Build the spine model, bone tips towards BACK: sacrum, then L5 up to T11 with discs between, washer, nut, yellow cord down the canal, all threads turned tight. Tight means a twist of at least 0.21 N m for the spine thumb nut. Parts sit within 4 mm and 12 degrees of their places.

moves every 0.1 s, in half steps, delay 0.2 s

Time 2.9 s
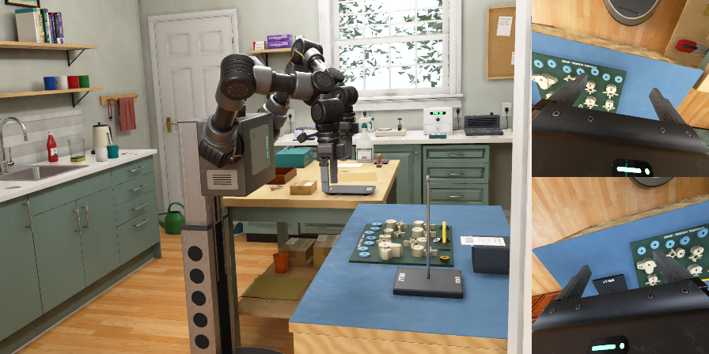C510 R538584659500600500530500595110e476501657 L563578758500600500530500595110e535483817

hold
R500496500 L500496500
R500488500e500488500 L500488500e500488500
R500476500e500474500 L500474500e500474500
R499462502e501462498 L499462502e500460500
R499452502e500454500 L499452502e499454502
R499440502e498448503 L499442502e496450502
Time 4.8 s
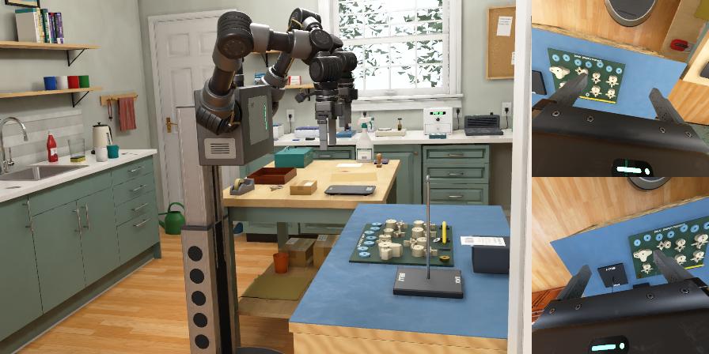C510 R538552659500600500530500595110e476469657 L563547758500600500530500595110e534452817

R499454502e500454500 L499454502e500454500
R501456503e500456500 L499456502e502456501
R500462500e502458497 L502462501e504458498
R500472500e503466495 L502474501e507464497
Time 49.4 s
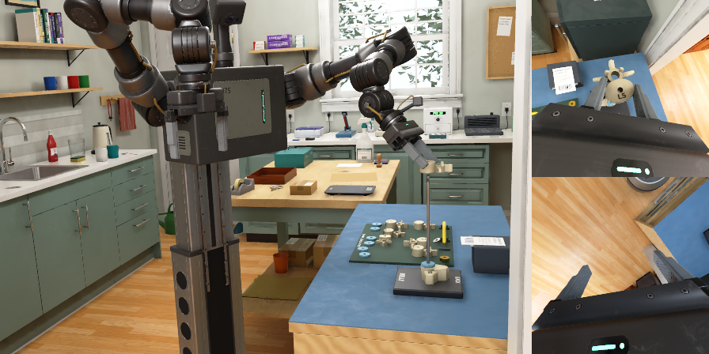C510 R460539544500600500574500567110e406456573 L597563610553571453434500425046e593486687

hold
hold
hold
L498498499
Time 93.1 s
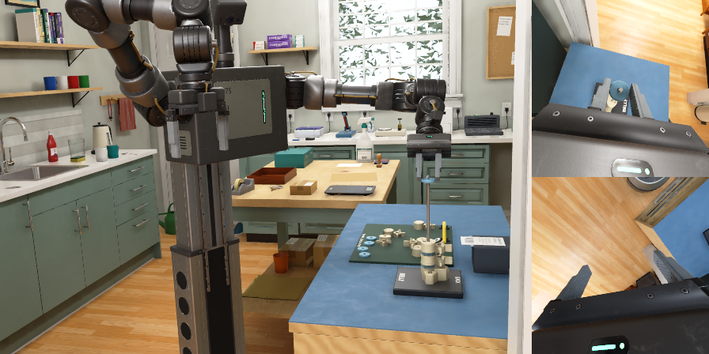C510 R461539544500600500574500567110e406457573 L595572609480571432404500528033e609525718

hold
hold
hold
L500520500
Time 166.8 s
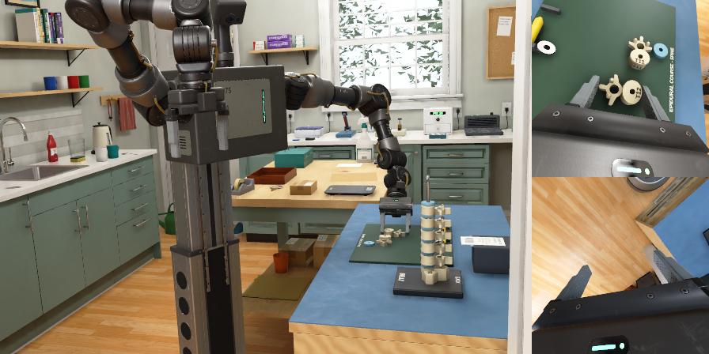C510 R461539544500600500574500567110e406456572 L596638717480571432404500528071e593530786

L499466497
L501438479
L503418450
L504410418
L503412396
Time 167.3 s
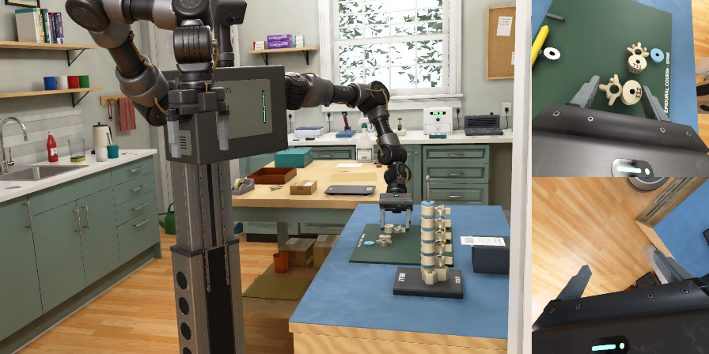C510 R461539544500600500574500567110e406456572 L597633716480571432404500528071e592526789

L505416386
L505418383
L505418383
L505418386
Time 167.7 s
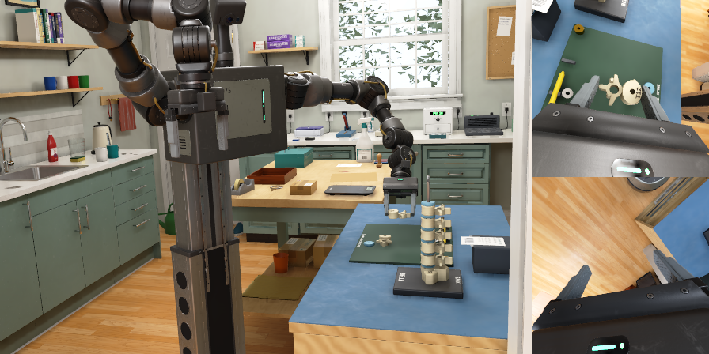C510 R461539544500600500574500567110e406456572 L597614695480571432404500528071e594523786

L505418386
L505418386
L505416386e541486415
L505414386e540476409
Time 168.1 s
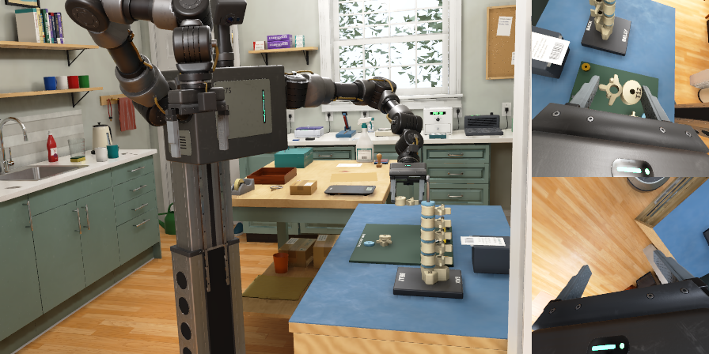C510 R461539544500600500574500567110e406456572 L598598672480571432404500528071e601523774

L505414386
L504416387
L504412387
L504412387
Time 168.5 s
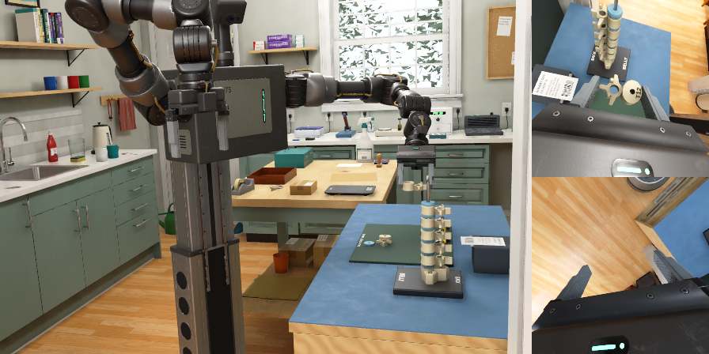C510 R461539544500600500574500567110e406456572 L599582650480571432404500528071e608518756

L504422392
L504438394
L505460397e501472400
L505482402
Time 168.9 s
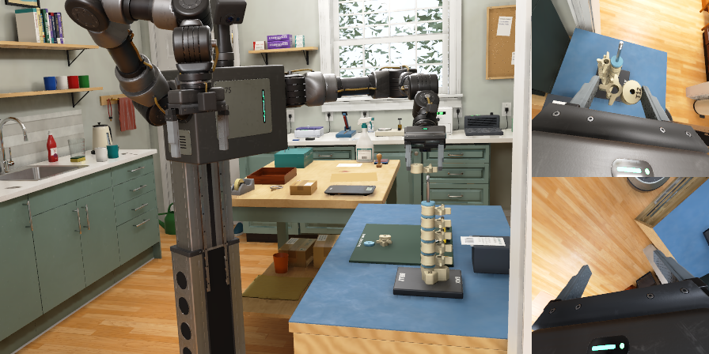C510 R461539544500600500574500567110e406456572 L599566628480571432404500528071e610512735

L503500419
L503512443498498499500
L501514468
hold
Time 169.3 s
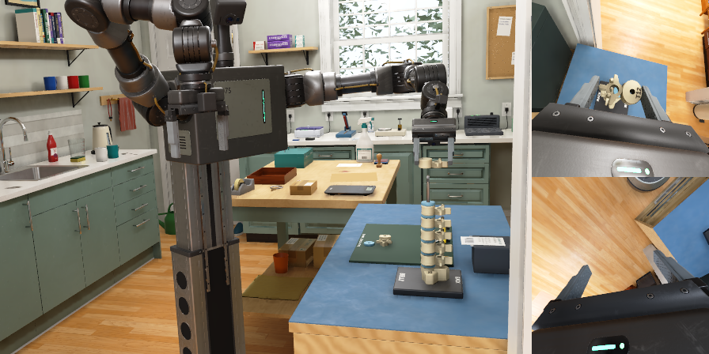C510 R461539544500600500574500567110e406456572 L600562612480571433404500528071e610510721

L501502498
hold
hold
hold
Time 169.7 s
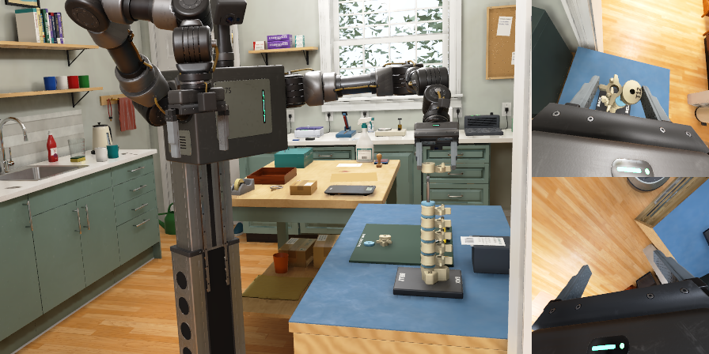C510 R461539544500600500574500567110e406456572 L600564608481571432404500528071e609511717

L499504502
L499508502
L501512503
L501512503
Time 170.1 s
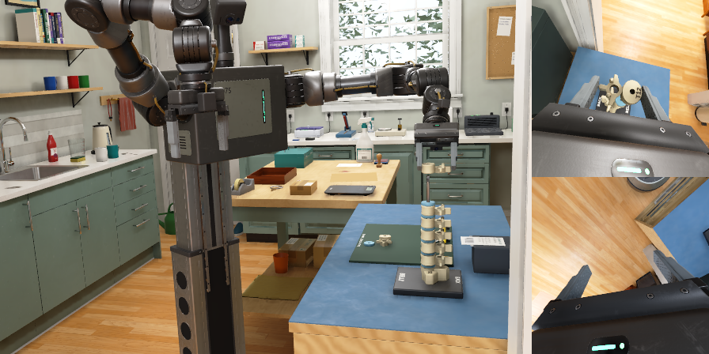C510 R461539544500600500574500567110e406456572 L600565608481571432404500528071e609511718

L499512502
L500512500
L498512499
L500512500
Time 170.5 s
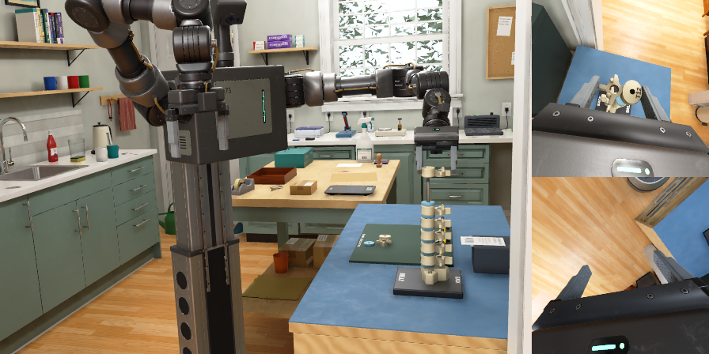C510 R461539544500600500574500567110e406456572 L600567608481571432404500528071e609513718

L499512502
L500512500
L500510500
L500510500
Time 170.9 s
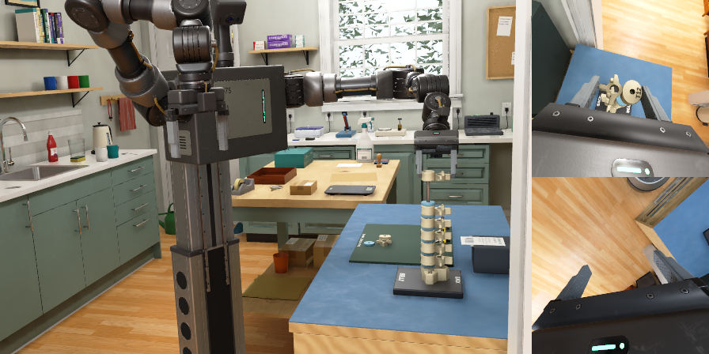C510 R461539544500600500574500567110e406456572 L600570608481571432404500528071e609514718

hold
hold
hold
hold
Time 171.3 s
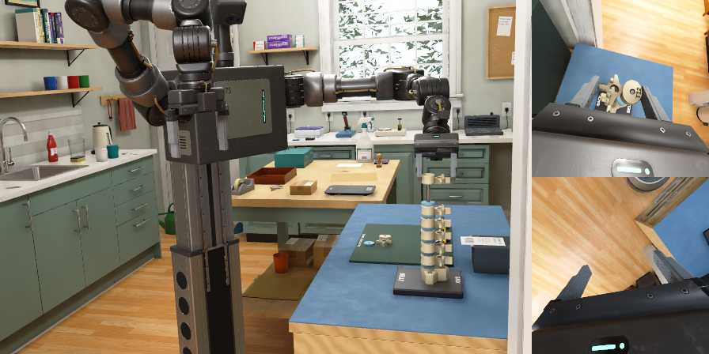C510 R461539544500600500574500567110e406456572 L600571608481571432404500528071e609515717

hold
hold
L500498500
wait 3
L500516500
L500534500
L500552500
L500558500
L500548500
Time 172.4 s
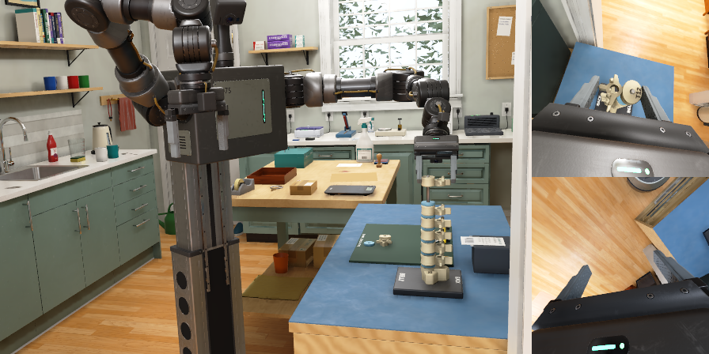C510 R460539544500600500574500567110e406456572 L600575608481571432404500528071e609518717

L500532500500500500518
hold
hold
L499500502
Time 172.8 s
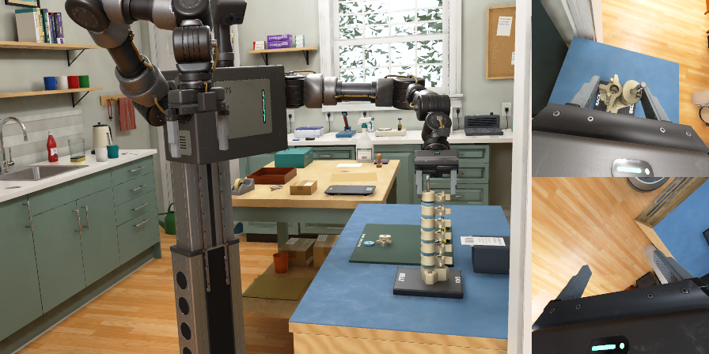C510 R461539544500600500574500567110e406456572 L600583608481571432404500528073e609522717

L499500502
hold
hold
L506494520
L511490542
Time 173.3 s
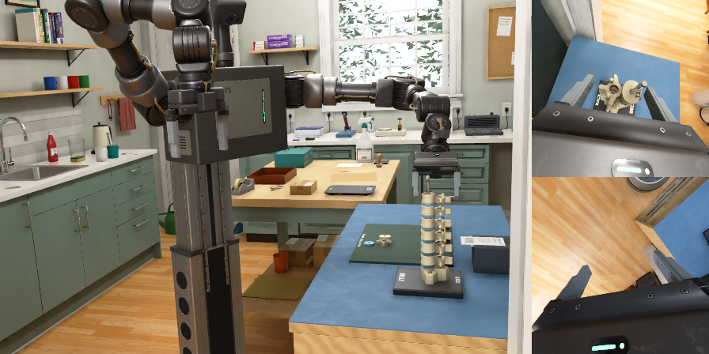C510 R461539544500600500574500567110e406456572 L600584608481571432404500528089e609522717

L517492572500494500500
L515506589500488500500
L511536599500470500500
L503566598500454500500e494532600
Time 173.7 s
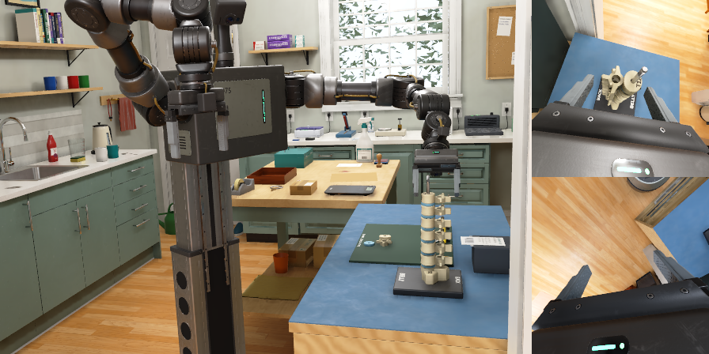C510 R461539544500600500574500567110e406456572 L602583615481571432404500527089e610521724

L494588597499442502500e488542591
L486590598499440502460
L475586605500446500460
L463576609500456500460
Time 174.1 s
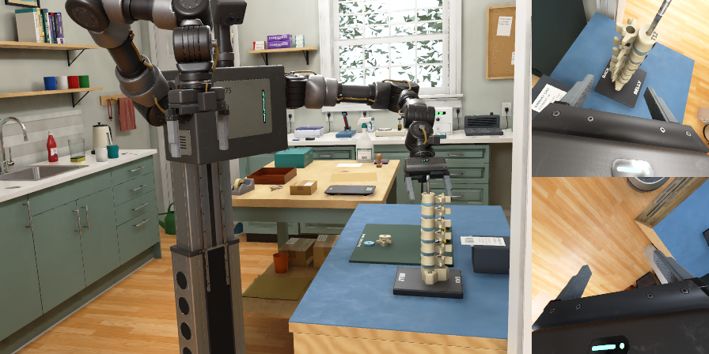C510 R461538544500600500574500567110e406456572 L603595636504570429400500495089e608529747

L450564610500464500460
L442556612500468500474
L436550611500470500500
L436548606500472500500
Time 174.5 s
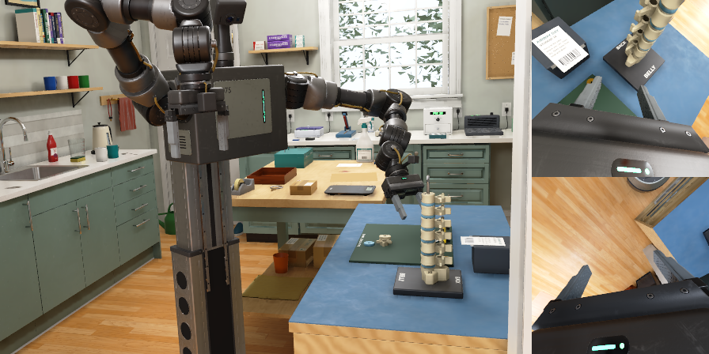C510 R461539544500600500574500567110e406456572 L595609657524570433406500466049e603537761

L440544597500474500500
L446540591500476500500e450576539
L450538589498476499500
L449542590499474497500
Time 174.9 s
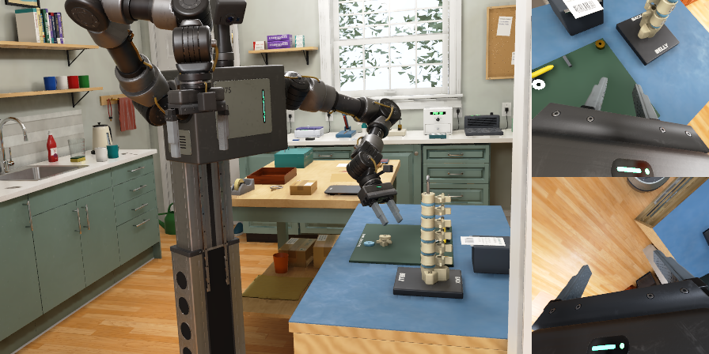C510 R461539544500600500574500567110e406456572 L583618677535571439414499449045e595548773

L450542589499476497500
L460534576502480497500
L476522551500486496500e440552529
L489510521499492497500
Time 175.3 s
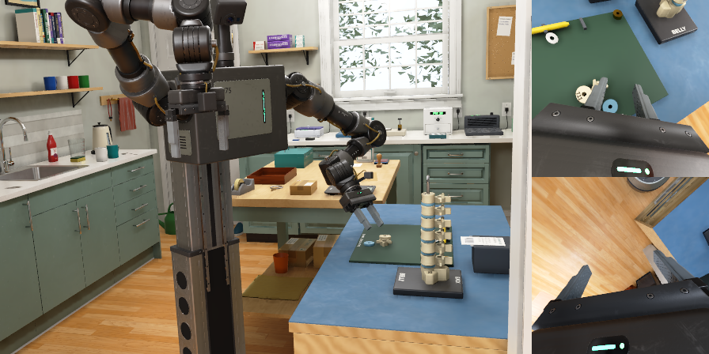C510 R461539544500600500574500567110e406456572 L573626695544571446423499436045e581566780

hold
L502500497
hold
hold
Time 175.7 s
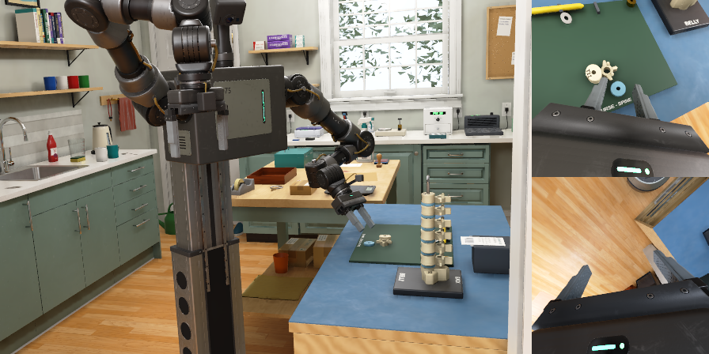C510 R461539544500600500574500567110e406456572 L571628700547571448426500433045e577569782

hold
L503516495e497500501
L508532491e496502502
L510544487e500504496
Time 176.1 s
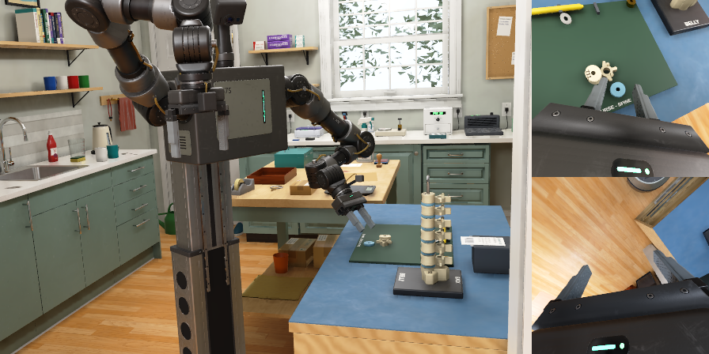C510 R461539544500600500574500567110e406456572 L571628699548571448426500433045e577570782

L510544487
L506536490
L502528497
L500514500
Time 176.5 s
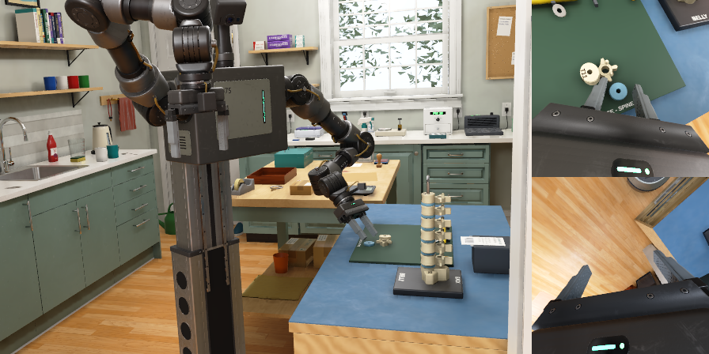C510 R461539544500600500574500567110e406456572 L573636697548571448426500433045e577571780

hold
hold
hold
L500500500500500500460
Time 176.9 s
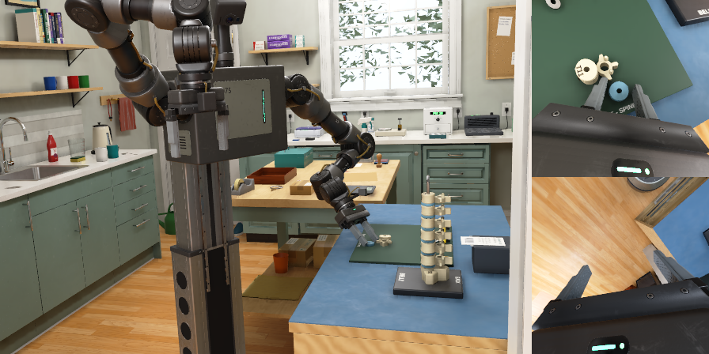C510 R461539544500600500574500567110e406456572 L573639697548571448426500433045e577571780

L500500500500500500460
L500500500500500500460
L500500500500500500460
L500500500500500500490
L500500500500500500490
L500496500500500500490
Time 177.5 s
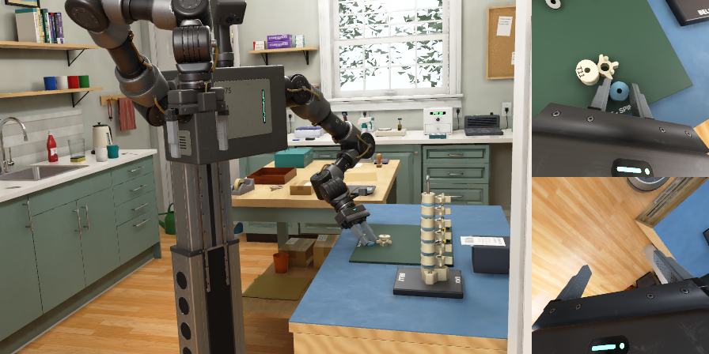C510 R461539544500600500574500567110e406456572 L573639697548571448426500433033e577571780

L501478498
L504454493
L514432466503504502500
L525424440506508506500
L528438435506510506500
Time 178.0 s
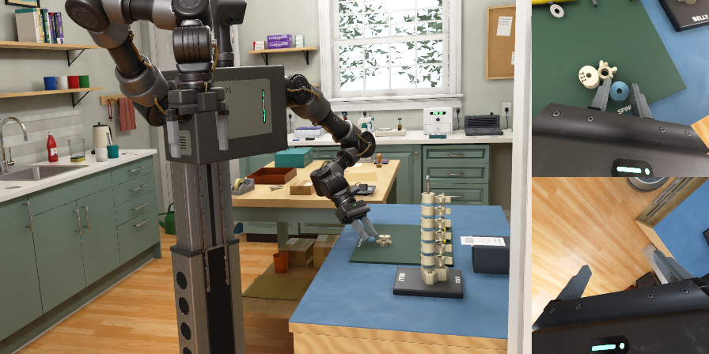C510 R461539544500600500574500567110e406456572 L574632695547571448426500433033e578569780

L523458448504508505500
L516474458504506505500
L514474459504506505500
L513474461504506505500
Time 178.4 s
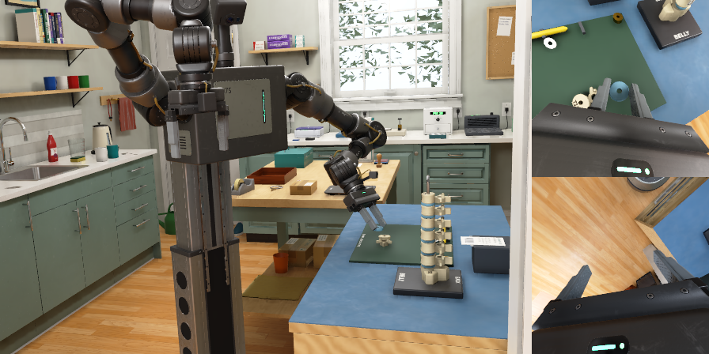C510 R461539544500600500574500567110e406456572 L579622683542574448422500437033e589560774

L512476462504506505500
L515478465504506505500e562410423
L518478464507506504500e559412405
L519478465507506504500e547420402
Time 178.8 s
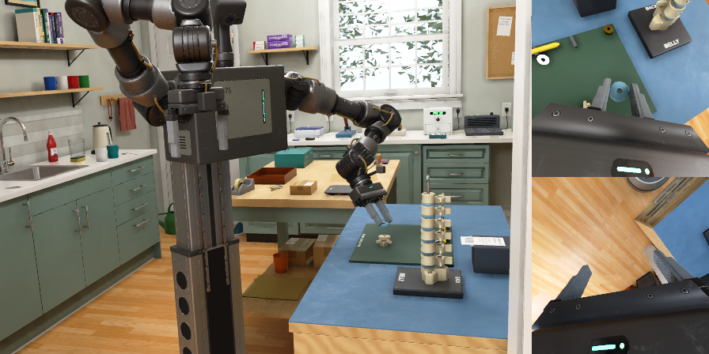C510 R461538544500600500574500567110e406456572 L581617676539576448420499440033e598548767

L520478463507504504500e537432406
L522476462507506504500
L530462436508508505500
L542446410512512507500
